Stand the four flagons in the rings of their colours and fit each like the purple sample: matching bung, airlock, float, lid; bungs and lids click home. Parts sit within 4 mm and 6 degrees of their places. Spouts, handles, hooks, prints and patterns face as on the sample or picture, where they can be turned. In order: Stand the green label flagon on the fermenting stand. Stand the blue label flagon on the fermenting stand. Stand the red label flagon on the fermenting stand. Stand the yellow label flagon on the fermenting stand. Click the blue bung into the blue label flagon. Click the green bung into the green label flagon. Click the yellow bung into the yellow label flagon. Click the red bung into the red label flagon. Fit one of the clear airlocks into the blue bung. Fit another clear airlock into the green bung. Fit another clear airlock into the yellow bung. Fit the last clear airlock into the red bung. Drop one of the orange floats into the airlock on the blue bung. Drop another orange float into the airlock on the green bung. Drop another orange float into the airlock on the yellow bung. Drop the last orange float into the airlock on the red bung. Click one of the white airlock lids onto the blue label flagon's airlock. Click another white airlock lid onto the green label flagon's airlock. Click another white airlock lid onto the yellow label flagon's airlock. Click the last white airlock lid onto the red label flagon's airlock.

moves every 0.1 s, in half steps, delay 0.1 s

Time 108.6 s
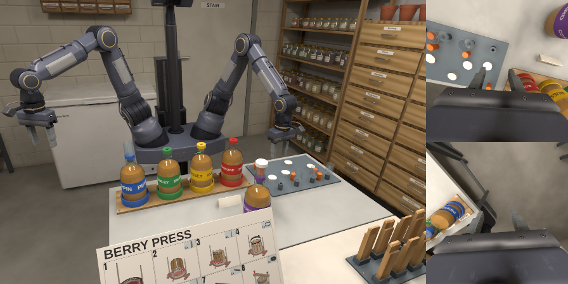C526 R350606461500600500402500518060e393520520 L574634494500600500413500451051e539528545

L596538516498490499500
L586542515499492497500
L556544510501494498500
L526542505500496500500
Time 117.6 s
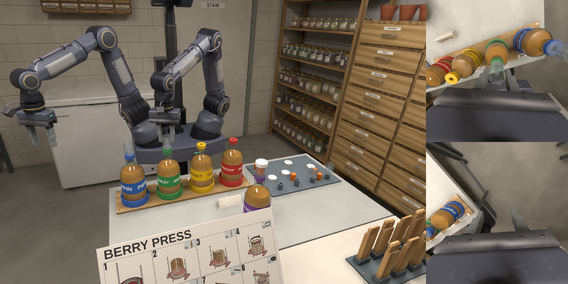C526 R350606461500600500402500518060e393520520 L455612483500600500400500507035e496523543

hold
hold
L501506503
L501500503500502500513
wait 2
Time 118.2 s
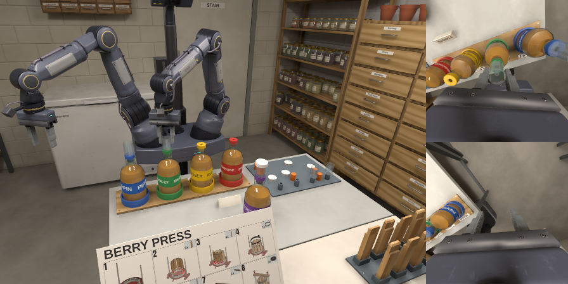C526 R350606461500600500402500518060e393520520 L455613483500600500400500508035e496523542

hold
hold
hold
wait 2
L501474503
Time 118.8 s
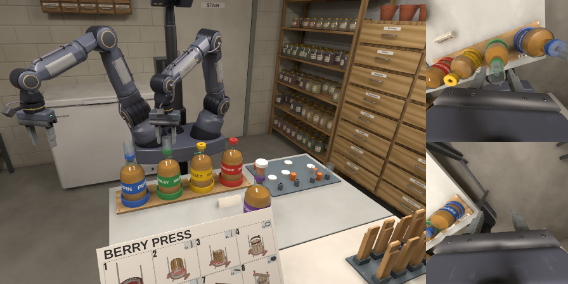C526 R350606461500600500402500518060e393520521 L455613483500600500400500508048e496523542

L507450505500498500500
L531440507500496500500
L560446510500494500500
L587466513500490500500
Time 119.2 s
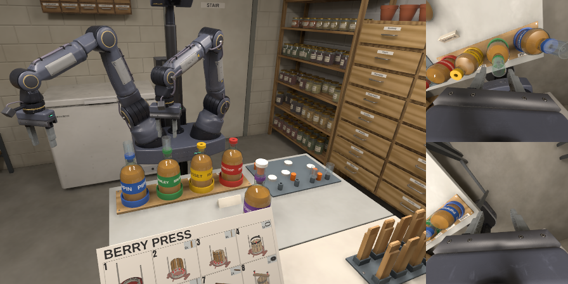C526 R350606461500600500402500518060e393520521 L458605483500600500400500507048e499521545

L603486517500488500500
L609502517500488500500
L609510517500488500500
L606514518501488498500
